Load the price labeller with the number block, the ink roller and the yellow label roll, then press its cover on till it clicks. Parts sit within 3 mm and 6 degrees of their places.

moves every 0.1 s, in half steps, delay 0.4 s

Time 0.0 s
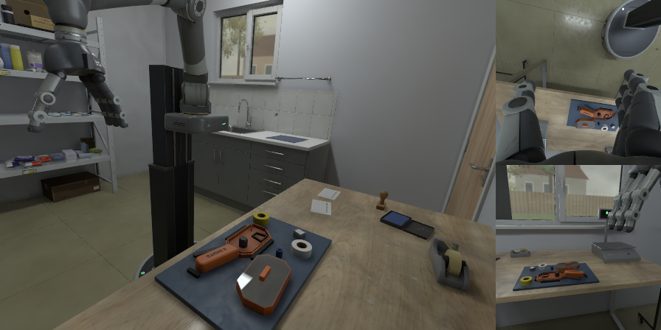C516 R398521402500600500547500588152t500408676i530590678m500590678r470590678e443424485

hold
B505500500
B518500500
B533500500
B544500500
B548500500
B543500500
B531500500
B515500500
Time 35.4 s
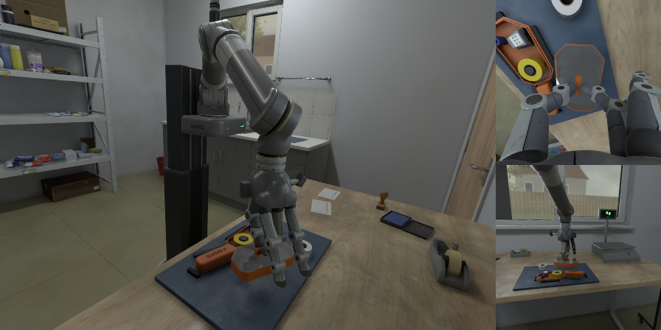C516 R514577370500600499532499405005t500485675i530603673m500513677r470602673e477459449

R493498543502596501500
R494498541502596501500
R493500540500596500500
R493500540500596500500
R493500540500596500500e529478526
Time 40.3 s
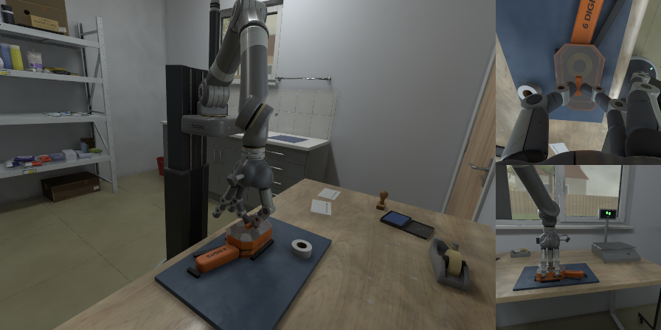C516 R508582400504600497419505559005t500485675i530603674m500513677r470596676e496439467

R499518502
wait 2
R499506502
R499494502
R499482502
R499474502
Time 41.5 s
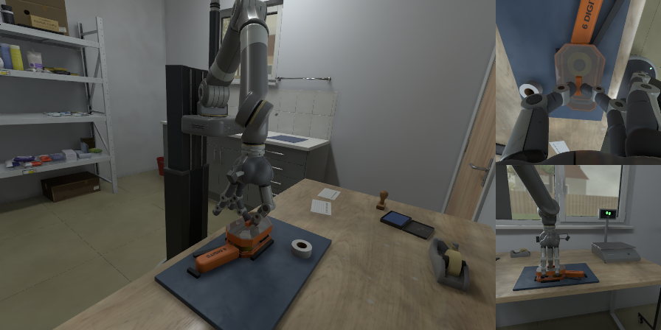C516 R507578401504600497419505559005t500485675i530603674m500513677r470596676e496437469

hold
R502502501
R501504503501500498500
R501508503
R499512502
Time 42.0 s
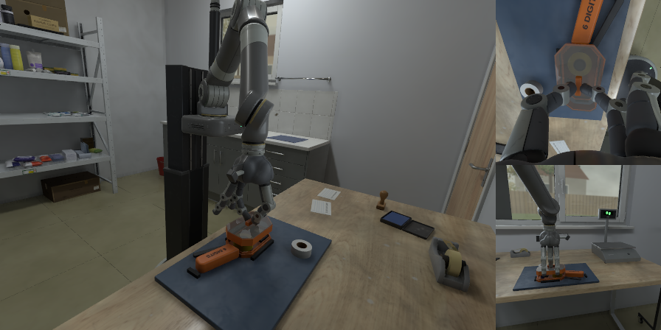C516 R507579400504600497419505559005t500485675i530603674m500513677r470595676e496437469

R500516500
R500518500
R500516500
R500512500
R500508500
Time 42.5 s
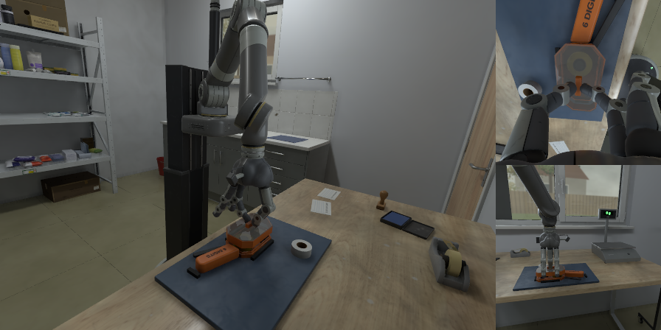C516 R508581401505600497419506559005t500485675i530603674m500513677r470595676e496438468

R500504500
R500502500
hold
hold
R500504500
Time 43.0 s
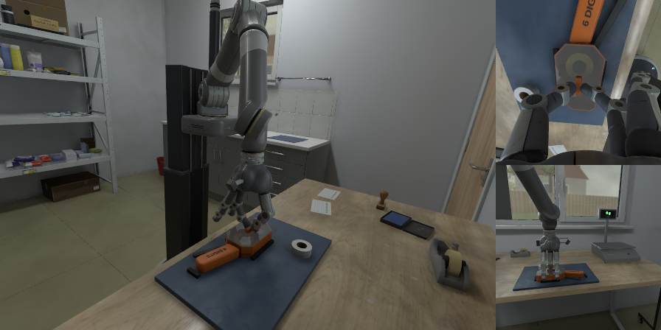C516 R508584401505600497419506559005t500485675i530603674m500513677r470595676e496440466

R500508500
R502512501
R502516501
R500518500
R500520500
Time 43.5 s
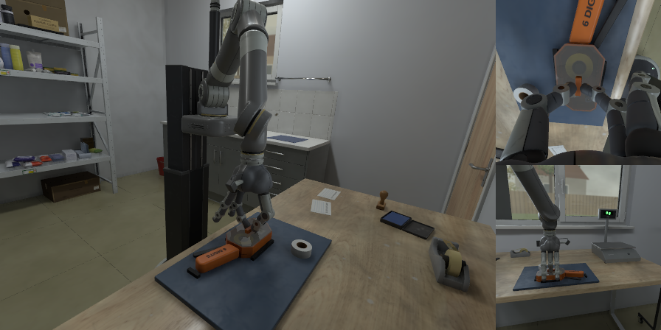C516 R508585401505600497419506559005t500485675i530603674m500513677r470595676e496440466

hold
R502518501
hold
hold
R502512501t500508497i500503498m500486495
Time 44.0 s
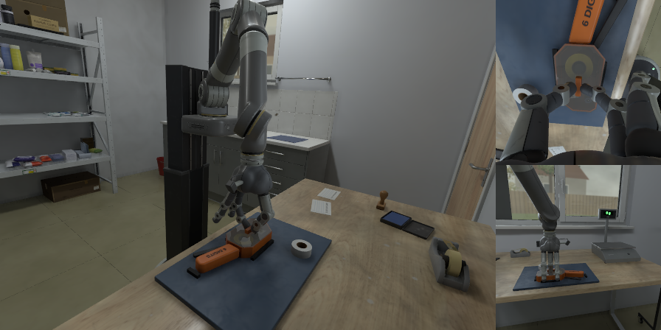C516 R507585401505600497419506559005t500485675i530603674m500513676r470595676e497441466

R502506501t500500501i500501500m500499500
R502502501t500498500m500501500e492498498
R500498500t500499500
R500492500t500499500m500501500
R500484500t500497500m500502500r500502499
R501464503t500487500i500511493m500513500r500515492
R498446508t500479501i500516489m500521501r500520489
R493430517t500478501i500515489m500521501r500520488
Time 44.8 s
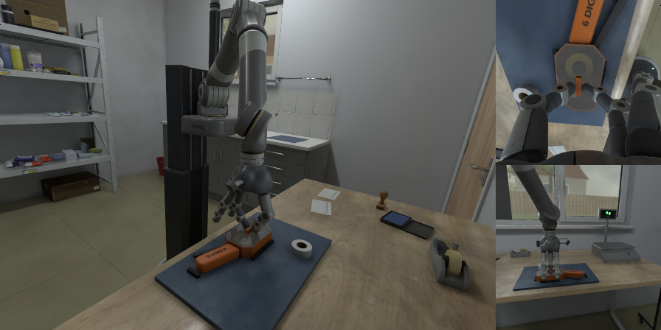C516 R508584401505600497419506559010t500483675i530603673m500516677r470595676e496440466

R489424526i500510492r500515489
R485428533i500508493m500507500r500510492
R486440536i500505496r500507494
R489462526i500505496
R495482513r500502498
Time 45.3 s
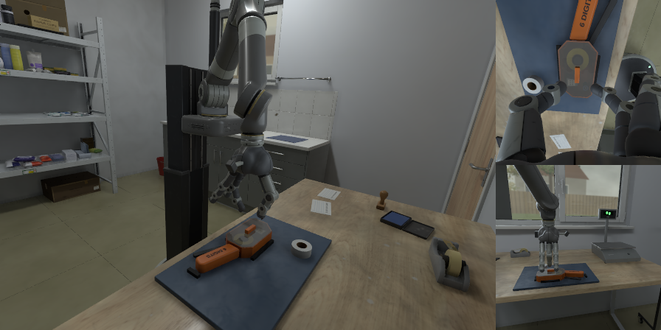C516 R506569404505600497419506559053t500461676i530618663m500537678r470617663e493429475

R498496503
R499500502i500502498
hold
hold
hold
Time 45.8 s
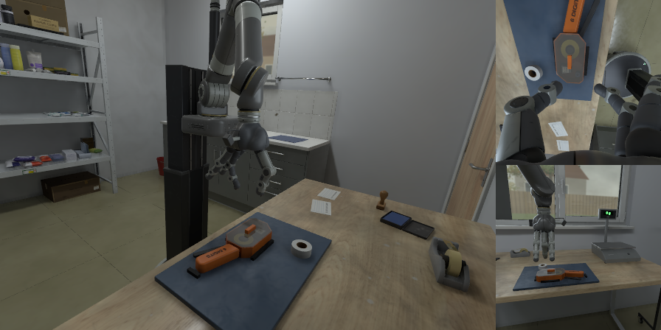C516 R504559410505600497419506559059t500458676i530623659m500540678r470624657e491422483

hold
Ri500503497
hold
hold
hold
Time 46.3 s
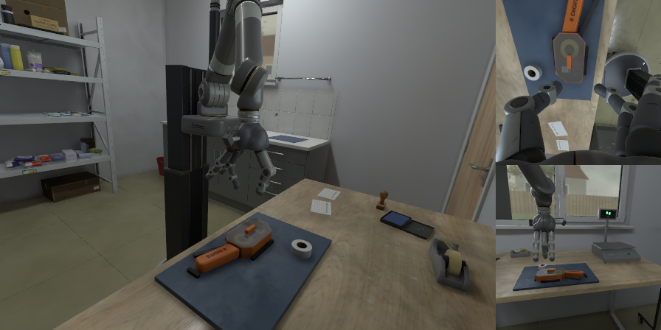C516 R504559410505600497419506559059t500458676i530623659m500540678r470624657e491422483

hold
hold
hold
hold
hold
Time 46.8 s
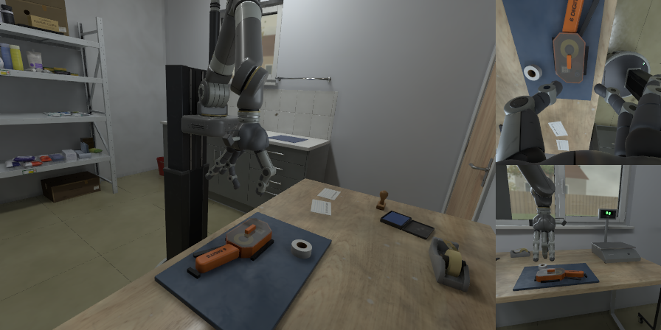C516 R504559410505600497419506559059t500458676i530623659m500540678r470624657e491422483

done
